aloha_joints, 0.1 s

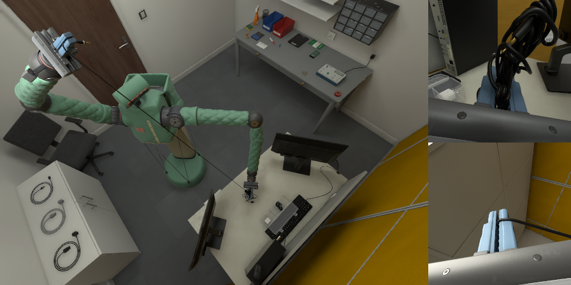R joints 153 10 -84 65 14 2 22, 453 280 1525, 15 84 52, 48 40 -78, 2. L joints 20 93 -83 95 87 62 -14, 517 787 170, 100 -8 -2, -8 -97 -22, 11. Torso joints 827. Camera 869 700 1815, -45 -13 -89, -8 99 -10
[0.352, 1.616, -1.454, 1.662, 1.511, 1.085, -0.242, 0.10, 2.675, 0.166, -1.468, 1.135, 0.240, 0.033, 0.390, 0.02, 0.827]

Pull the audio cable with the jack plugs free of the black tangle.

[0.350, 1.609, -1.457, 1.652, 1.508, 1.090, -0.239, 0.06, 2.680, 0.166, -1.471, 1.121, 0.236, 0.043, 0.386, 0.00, 0.827]
